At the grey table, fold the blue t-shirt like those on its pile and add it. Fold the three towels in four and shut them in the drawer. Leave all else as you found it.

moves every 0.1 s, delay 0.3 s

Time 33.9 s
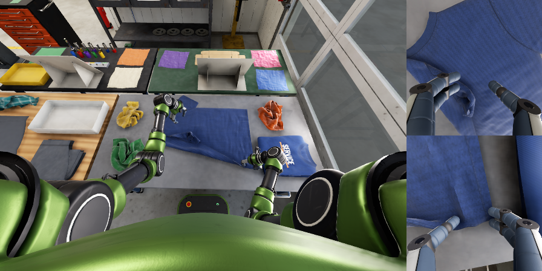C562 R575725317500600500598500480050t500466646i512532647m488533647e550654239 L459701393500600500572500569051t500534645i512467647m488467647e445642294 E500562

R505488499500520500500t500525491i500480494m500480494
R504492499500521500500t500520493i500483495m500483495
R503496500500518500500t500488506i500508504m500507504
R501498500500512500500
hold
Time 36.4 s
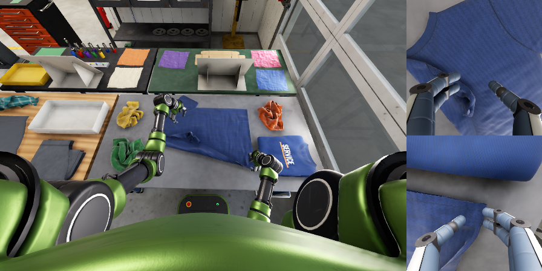C562 R577722319500600500519500402030t500476645i512523647m488523647e544650225 L458701393500600500572500569051t500534645i512467647m488467647e445642294 E500562

hold
hold
hold
hold
R500500501
R500501502500501500500
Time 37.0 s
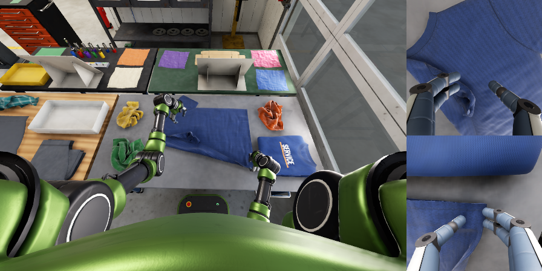C562 R577724319500600500513500401030t500476645i512523647m488523647e544650224 L458701393500600500572500569051t500534645i512467647m488467647e445642294 E500562

R500502502
R500503501
R500503500
R500503499
R500503499
R500503499
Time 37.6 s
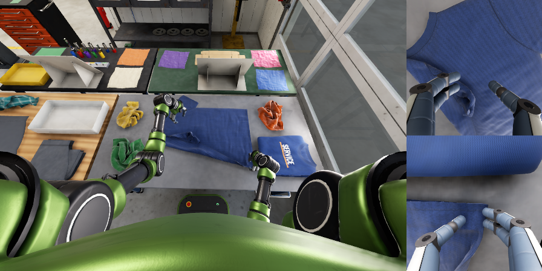C562 R577725320500600500512500401030t500476645i512523647m488523647e545651225 L458701393500600500572500569051t500534645i512467647m488467647e445642294 E500562

hold
hold
Rt500504500i500496500m500495500
R500502500t500505500i500495500
R499502501m500494500
R499502502t500504500i500495500m500494500
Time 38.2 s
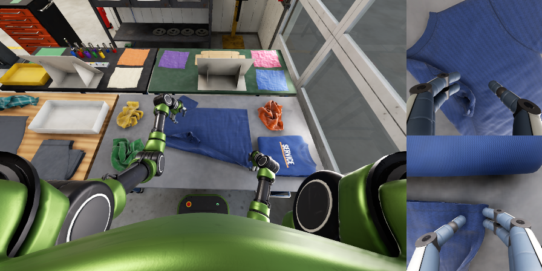C562 R577725320500600501512500401029t500477645i512523647m488522647e545651225 L459701393500600500572500569051t500534645i512467647m488467647e445642295 E500562

R499502502t500504500i500495500m500494500
R499502502t500504500i500495500m500494500
R499502503t500504500i500495500m500494499
R499502503t500504500i500496500m500494499
R499503503t500504501i500496501m500495500
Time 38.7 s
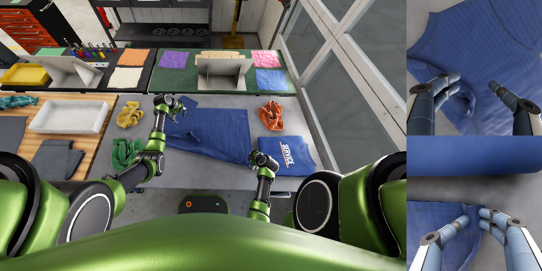C562 R577725321500600501512501401014t500483645i512515646m488514647e546651226 L459701393500600500572500569051t500534645i512467647m488467647e445642295 E500562

R500502503t500503501i500496500m500495500
R500502502t500503501i500496500m500495500
R500503501t500504500i500495500m500495500
Rt500504500i500495500m500494499
Rt500504500i500495500m500494499
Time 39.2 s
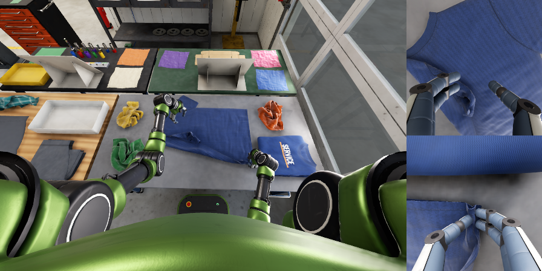C562 R577725323500600501512501401002t500490645i512509646m488508647e547651227 L459701393500600500572500569051t500534645i512467647m488467647e445642295 E500562

R500503499t500499500i500494500m500498499
Rt500499500i500494500
Rt500502499i500498499m500497498
Rt500511496i500493496m500490496
Rt500520490i500487492m500483492
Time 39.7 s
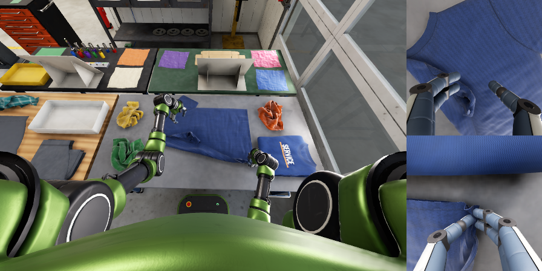C562 R577725323500600501512501401000t500490646i512505647m488507647e547651227 L459701393500600500572500569051t500534645i512467647m488467647e445642295 E500562

Rt500526485i500481489m500479489
Rm500479489
R500502497t500524486
hold
R500498500
R501494501498500500500
R501488504496500500500
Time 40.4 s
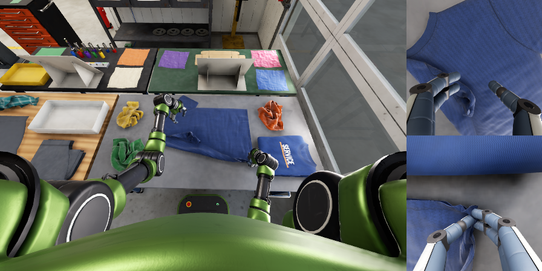C562 R577725323500600501512501401000t500492645i512504646m488505647e547651227 L459701393500600500572500569051t500534645i512467647m488467647e445642295 E500562

R502480507494500500500
R502476511492499500500
R503476516490499500500
R503479520489499501500
R503482524489499501500
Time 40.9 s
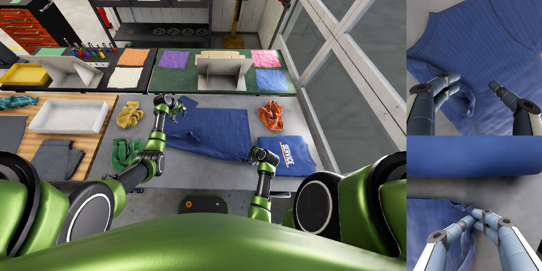C562 R577720325500600495512495401000t500492645i512504646m488505647e549652231 L458701393500600500572500569051t500534645i512467647m488467647e445642294 E500562

R503485526489498501500
R503487528489498501500
R503488528489498500500
R502490529488498500500
R502494529488498501500
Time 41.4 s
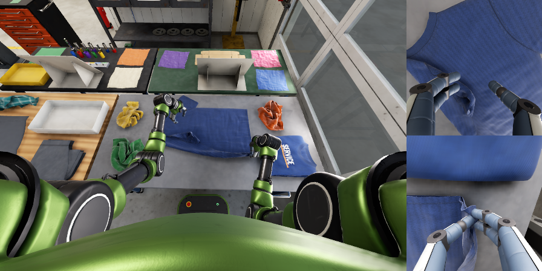C562 R578713335499598479514479403000t500492645i512504646m488505647e555654247 L458701393500600500572500569051t500534645i512467647m488467647e445642294 E500562

R502500529487498501500
R502505529487498501500
R502509529487498501500
R501511528488498501500
R501514526488499501500
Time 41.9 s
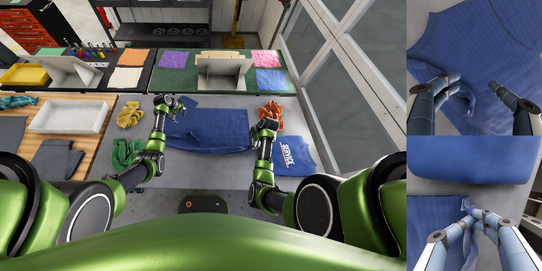C562 R579711347499592461517461409000t500492645i512504646m488505647e561652269 L458701393500600500572500569051t500534645i512467647m488467647e445642294 E500562

R501517523489499501500
R500521521489500500500
R500521517490500500500
R499518513492500500500
R500512507495500500500
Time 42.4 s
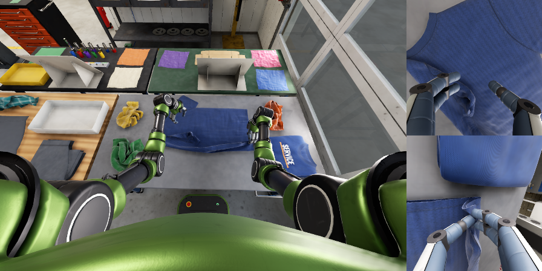C562 R580718358499583445520446418000t500492645i512504646m488505647e565643292 L458701393500600500572500569051t500534645i512467647m488467647e445642294 E500562

hold
hold
hold
hold
hold
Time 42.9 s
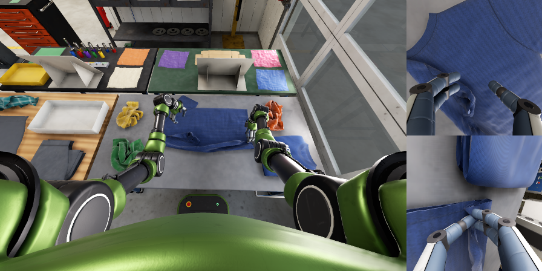C562 R580723361499578438520439423000t500492645i512504646m488505647e567635304 L458701393500600500572500569051t500534645i512467647m488467647e445642293 E500562

hold
L504502495500501500500t500496500i500504500m500504500
L509504489499503500500t500497500i500503500m500503500
L516508481499505500500t500489498i500509498m500509498
L521510475498506500500t500498500i500502500m500502500
L524512472498507500500t500491498i500507499m500508499
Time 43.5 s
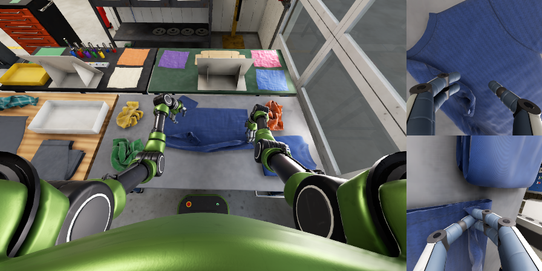C562 R580723361499579438519439423000t500492645i512504646m488505647e567635304 L459702392500600500572500569048t500533645i512468647m488468647e445642292 E500562

L525513471497508500500t500503501i500498501m500498501
L526513471497508500500
L526513471498508500500
L525515471498507499500
L523518472499507499500
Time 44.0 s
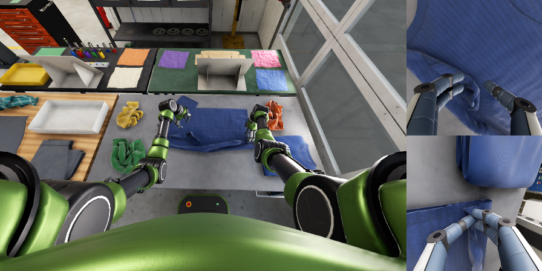C562 R580723361499579438519440423000t500492645i512504646m488505647e567635304 L468707382500600497579502562036t500526644i512474646m488474646e448646286 E500562

L519523476499506499500
L515526481500505500500
R499499499 L509526487
L504523493500502500500
L501514498
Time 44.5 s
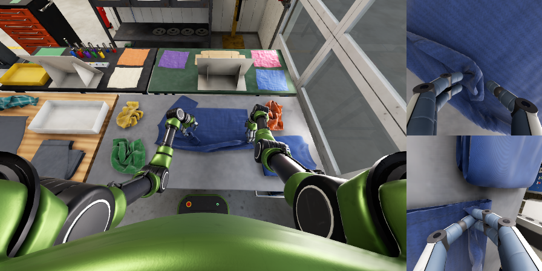C562 R580723361499579438519440423000t500492645i512504646m488505647e567635304 L478714371500600495585503553042t500530645i512471647m488471647e450648279 E500562

L500507499
hold
hold
hold
hold
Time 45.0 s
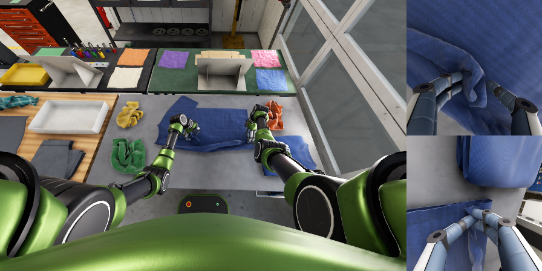C562 R579723361499579438519440423000t500492645i512504646m488505647e567635304 L480722369500600495586503551042t500530645i512471647m488471647e450648279 E500562

hold
Lt500495500i500505500m500505500
hold
Li500505500m500505500
Lt500495500i500505500m500505500
Lt500496500i500505500m500505500
Lt500496500i500505500m500505500
